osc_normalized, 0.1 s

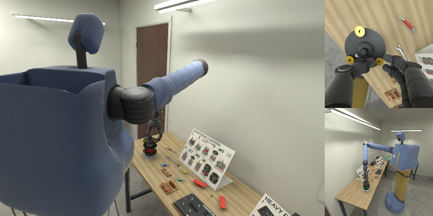R 717 -144 1034, 0 0 -100, 18 -98 0, 21, tips 0 -22 177, 15 21 178, -15 21 178. Base. Camera -627 -501 1780, 92 21 -32, 23 -97 3

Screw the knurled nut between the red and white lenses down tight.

[0.000, 0.002, -0.008, -0.002, -0.001, 0.144, 0.84, 0.000, 0.015, 0.000, 0.000, -0.014, 0.000, 0.000, -0.014, 0.000, 0.000, 0.000, 0.000]
